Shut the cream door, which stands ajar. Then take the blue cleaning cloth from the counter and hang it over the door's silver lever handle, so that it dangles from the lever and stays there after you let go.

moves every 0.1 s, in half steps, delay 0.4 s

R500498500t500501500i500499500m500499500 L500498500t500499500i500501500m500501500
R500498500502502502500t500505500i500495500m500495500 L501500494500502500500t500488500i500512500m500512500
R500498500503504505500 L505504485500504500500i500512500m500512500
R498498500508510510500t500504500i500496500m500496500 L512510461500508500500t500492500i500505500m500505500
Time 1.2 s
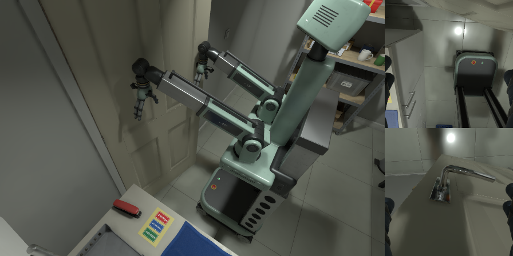C547 R527696537500600500447500415126t500425646i512574647m488574647e547643526 L453676444500600500553500585126t500575645i512426647m488426647e475625438

R494498497511516514500t500504500i500496500m500496500 L518516438500512500500t500493501i500504501m500504501
R493500497517522520500i500496500m500496500 L522522417500518500500t500501500i500502500m500502500
R491500496520526524500t500503500i500496500m500496500 L526528405500520500500t500500499
R490500498521526527500t500503500i500496500m500496500 L528530399500522500500t500499500i500502500m500502500
R488498500521524527500i500496500m500496500 L528530397498522500500t500484501i500512501m500512501
R482498509518518522500t500503499i500497499m500497499 L528528397498522500500t500499500i500500499m500500499
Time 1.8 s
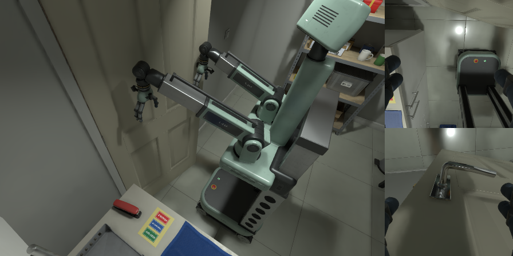C547 R526695537494600505441501419117t500432646i512566647m488566647e551644523 L455678436500600500557500582107t500562646i512437647m488437647e478628430

R475498522515510517500t500503499i500497499m500497499 L530528398498522500500t500492500i500506500m500506500
R467500536515502515500t500503500i500496500m500496500 L534528399500522500500t500508499i500494499m500494499
R461500543519494520500t500503500i500495500m500495500 L537530401500524500500
R454500550525492527500t500504500i500495500m500494500 L541530402498524500500
R451502554527490530500t500504500i500495500 L543530406498524500500
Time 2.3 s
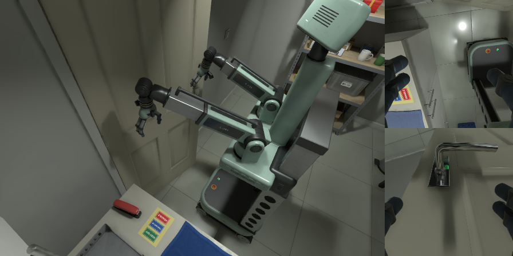C547 R523696537480596521429500430107t500436646i512561647m488561647e557647515 L460684417500600500569500572092t500554647i512445648m488445648e483633415

R449502555528488532500t500504500i500495500m500494500 L546530407498524500500
R447502555530486532500t500503500i500495500m500494500 L552528408498524500500
R443502554530486534500t500503500i500495500m500494500 L558528409498524500500
R438502557528486534500t500504500i500495500m500494500 L561528414498524500500
R436502557526486534500t500504500i500495500m500494500 L565530417498526500500
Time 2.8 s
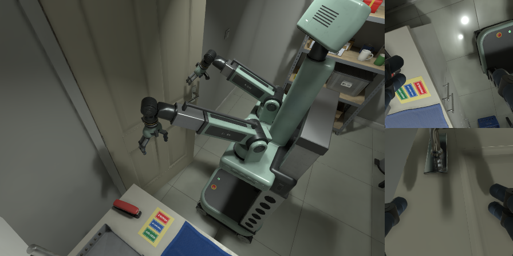C547 R513696548462585536431499427095t500442645i512554646m488554646e558653517 L469692392500600501582500557105t500562646i512440647m488440647e493641394

R436500555525486531500t500504500i500495500m500494500 L568530420498526500500
R442500548521488527500t500504500i500495500m500494500 L570528422498526500500
R449500541514490521500t500504500i500495500m500494500 L572528422500524498500
R457500532510492514500t500505500i500495500m500495500 L569526426500524498500
R464500528504494509500t500505500i500495500m500495500 L567526429498522500500
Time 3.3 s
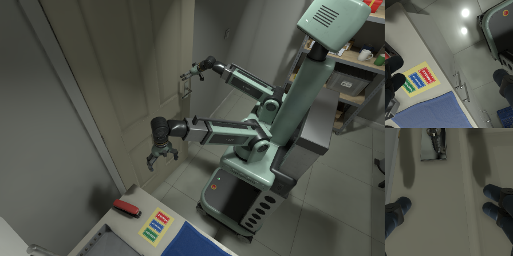C547 R499696560438564546440500420082t500447645i512546646m488546646e558663522 L482698373499600500591500541105t500562646i512440647m488440647e506647379

R471500523503496505500t500504500i500495500m500495500 L556520442498520500500
R473500523t500504500i500495500m500495501 L541516459498514500500
R475500522502498502500t500505500i500495500 L521508478
Rt500505500i500495500
Rt500505500i500495500
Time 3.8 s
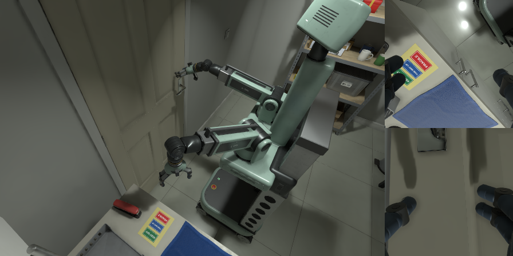C547 R489696567428551546446500416068t500454645i512539646m488539645e554668527 L498705356500600500597500523105t500562646i512440647m488440647e519652367

Rt500505500i500495500m500495501 L500498502
Rt500505500i500495500
Rt500505500i500495500
R492500509t500505500i500495500
Rt500505500i500495500 L497498504
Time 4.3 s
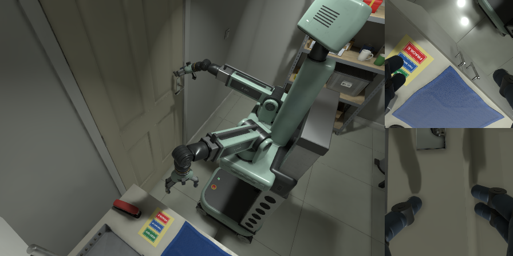C547 R486696569426550545448500414058t500460645i512532647m488538646e553669530 L502706351500600500598500519105t500562646i512440647m488440647e521653365

Rt500505500i500495500m500500501 L497498506500502500500
Rt500505500i500495500 L495498507
Rt500505500i500495500
Rt500505500i500495500 L497498504
Rt500505500i500495500
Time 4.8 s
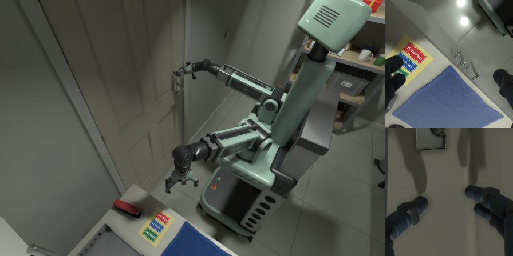C547 R486696569426550545448500414047t500468645i512525647m488538646e552669530 L502706351500600500598500519105t500562646i512440647m488440647e521653365

Rt500505500i500495500m500500501
Rt500505500i500495500
Rt500505500i500495500 L497498504
Rt500505500i500495500
Rt500505500i500495500
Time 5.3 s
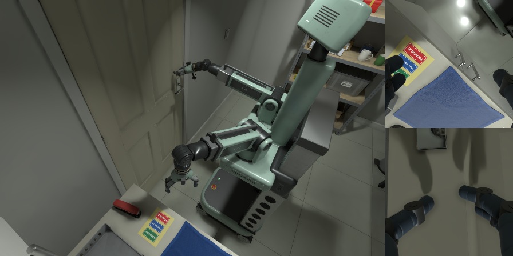C547 R486696569426550545448501414036t500475645i512518647m488539646e553669530 L502706352500600500598500518105t500562646i512440647m488440647e521653365

Rt500505500i500495500
Rt500505500i500495500
R495500507t500488500i500515500m500487501 L498500500t500492500i500507500m500507500
R503500505496504497500t500474500i500529500m500498501 L501508494t500487500i500512500m500512500
R518500499494500491500t500464500i500539500m500512501 L503518484i500512500m500512500
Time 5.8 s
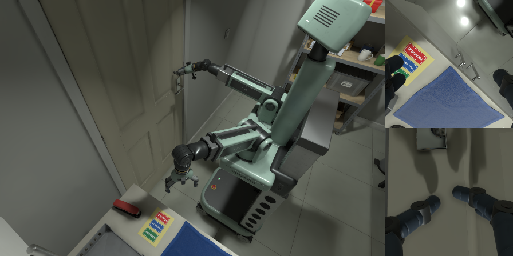C547 R486696569426550545448501414025t500483645i512511647m488539646e553669530 L502706352500600500598500518105t500562646i512440647m488440647e521653365

R546500493489496484500t500462500i500541500m500527500 L508532469i500512500m500512500
R576498486486490477500t500463499i500537500m500534500 L513542456t500496500i500512500m500512500
R603502491487484473500t500474499m500523500 L517550446t500496500i500512500m500512500
R617508506488476469500t500487499i500516498m500513499 L519554445t500494500i500505500m500505500
R621518529489472471500t500496499 L519554443t500492500i500504500m500504500
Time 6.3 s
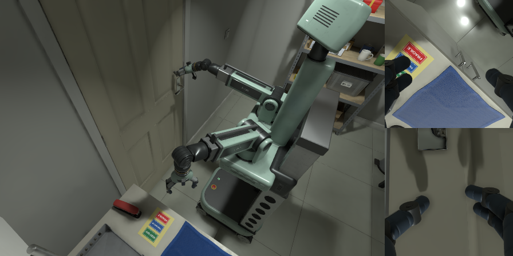C547 R488696569427553544449500414068t500456646i512539648m488543647e554667530 L502708350500600500598500518083t500551646i512451647m488451647e522655363

R620522545491468474500t500499500 L517554444t500491500
R617526557494466477500 L517554444t500499500i500505500m500505500
R614526563496466477500 L516550448t500489498i500512498m500512498
R612528564496466479500 L514540458t500495499i500503499m500503499
R612530564496466479500 L508528471t500498500i500497500m500497500
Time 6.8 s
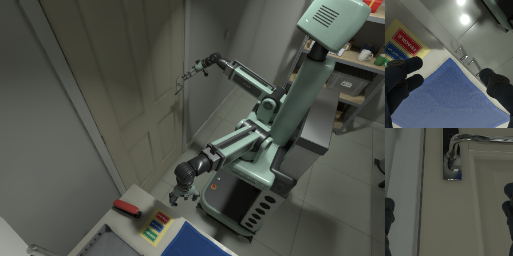C547 R511698570434570528462502407126t500425646i512573647m488574647e571661539 L506720338500600501598500518063t500543646i512462647m488462647e524664353

R612530564496466479500 L505514485
R610528564496468479500 L501504494
R601526558496470479500
R586522551498474481500
R562516536498480487500
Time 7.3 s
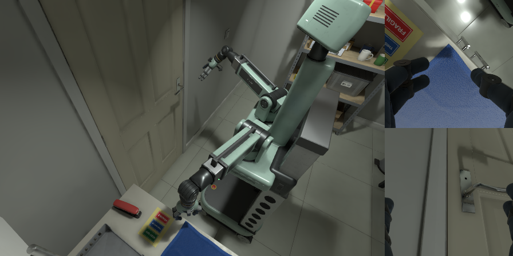C547 R536705583442581509488503401126t500424646i512574646m488574647e586661559 L508729328500600501598500518052t500536645i512467646m488467646e526671346

R540510524498488491500
R520506512499494496500
hold
hold
hold
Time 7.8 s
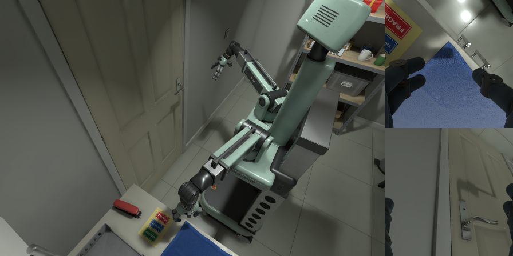C547 R556710594452587496509501400126t500424646i512574646m488574647e595661574 L509730328500600500598500518055t500537646i512464646m488464646e526671346

hold
hold
R498498502 L500498498
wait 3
L501508496
L502522490
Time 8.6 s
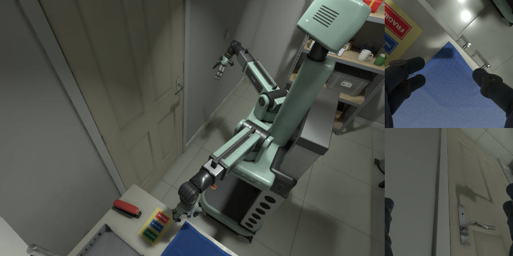C547 R558710595453588495510500401126t500424646i512574646m488574647e595661575 L509730328500600500598500518055t500537646i512464646m488464646e526671346

L504546480
L505566473
L506582469
L506586469
L504578478
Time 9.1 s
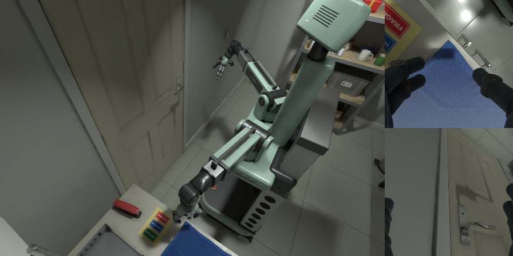C547 R557710595453588495510500401126t500424646i512574646m488574647e595661575 L509733326500600500598500518055t500537646i512464646m488464646e526674344

L503564486
L501548496
L500534500
L500520502
hold
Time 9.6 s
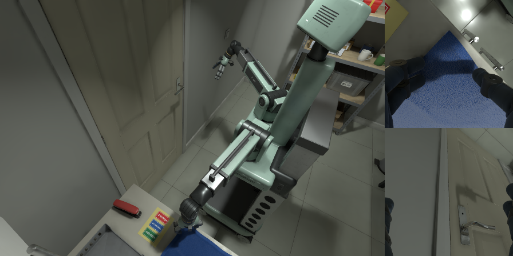C547 R557710595453588495510500401126t500424646i512574646m488574647e595661575 L510751320500600500598500518055t500537646i512464646m488464646e526688339

hold
hold
Lt500495500i500505500m500505500
hold
Lt500495500
Lt500495500i500505500m500505500
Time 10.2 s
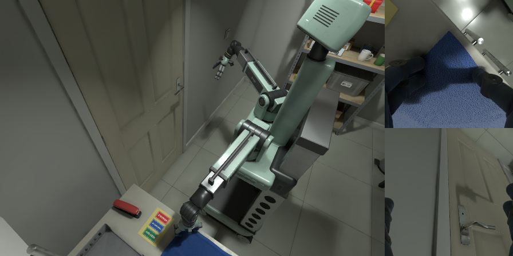C547 R558710595453588495510500401126t500424646i512574646m488574647e595661575 L510755320500600500598500518055t500536646i512465646m488465646e527691339

Lt500495500i500505500
Lt500495500m500504500
Lt500495500i500505500m500504500
Lt500495500m500504500
Lt500495500i500504500m500504500
Lt500495500i500504500m500504500
Lt500495500i500504501m500504501
Lt500495500i500504501m500504501
Lt500495500i500505500m500499500
Lt500495500i500506500
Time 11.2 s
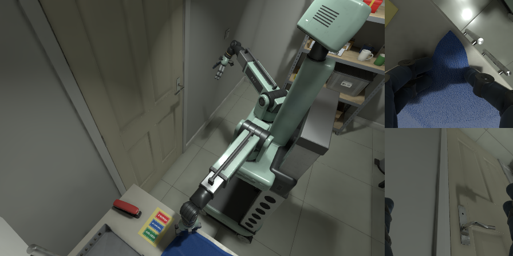C547 R558710595453588495510500401126t500424646i512574646m488574647e595661575 L510755320500600500598500518033t500525646i512475646m488474646e527691339

Lt500495500i500506500
Lt500495500i500505500
Lt500495500i500506500
Lt500495500i500506500
Lt500495500
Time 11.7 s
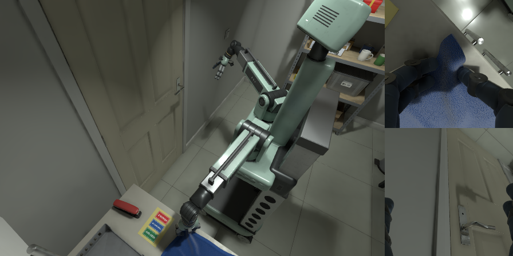C547 R558710595453588495510500401126t500424646i512574646m488574647e595661575 L510755320500600500598500518023t500518646i512481647m488475646e527691339

Lt500495500i500506500
Lt500495500i500506500
Lt500495500i500506500
Lt500495500i500506500
Lt500495500i500501500
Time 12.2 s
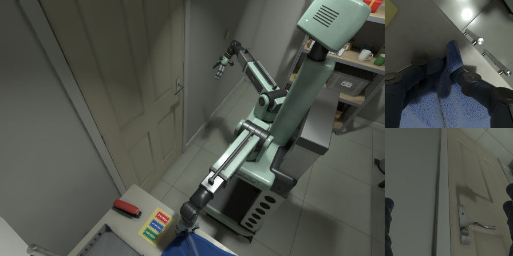C547 R558710595453588495510500401126t500424646i512574646m488574647e595661575 L510755320500600500598500518013t500511645i512487647m488475646e527691339

Lt500494500i500501499
Lt500493497i500508497m500504500
R498498500 Lt500483490i500517493m500513497
Lt500474482i500526488m500522493
Lt500473480i500528486m500520492
Lt500474482m500514495
hold
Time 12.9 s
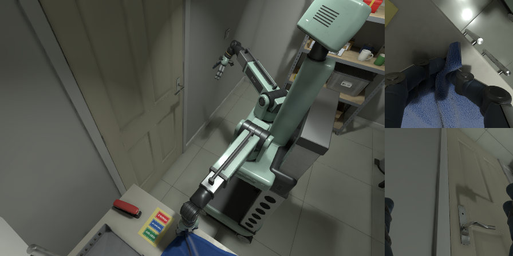C547 R558710595453588495510500401126t500424646i512574646m488574647e595661575 L510755320500600500598500518003t500504645i512488647m488479646e527691339

hold
Lm500512495
L500496500
L500486500
L500464502
L500436502498500502500
L499408504495500503500
L499388506493500505500
L498374508491500506500
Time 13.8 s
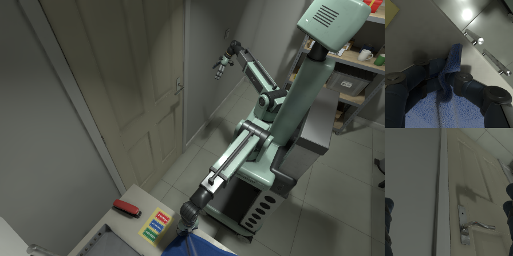C547 R557710595453588495510500401126t500424646i512574646m488574647e595661575 L510754320500600500598500518000t500502644i512489647m488487643e527689339

L498370510490500508500
L500368510490500510500
L500368510488500510500
L500368510488500512500
L500370512485500513500
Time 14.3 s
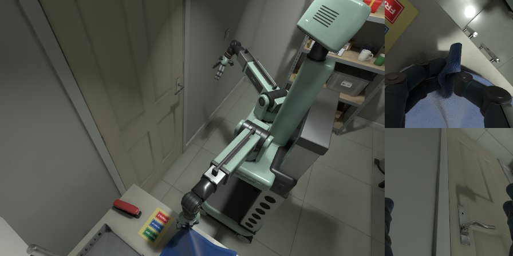C547 R557710595453588495510500401126t500424646i512574646m488574647e595661575 L510732321496600496598505518000t500502644i512489647m488487644e529671343

L499370514485500515500
L499370516485500515500
L499370518482500517500
L499370518482500517500
L499370518480500519500
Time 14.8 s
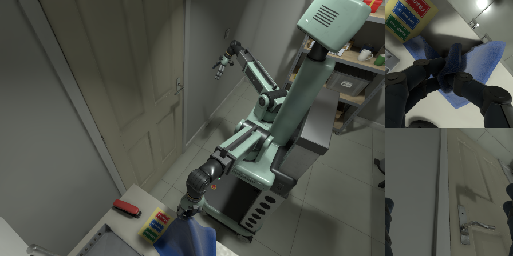C547 R557710595453588495510500401126t500424646i512574646m488574647e595661575 L510703323487598486597515517000t500502644i512489647m488487644e534650350

L497370518480500519500
L497378518482500519500
L497390516484500517500
L500412512487500514500
L500438508490500508500i500528487
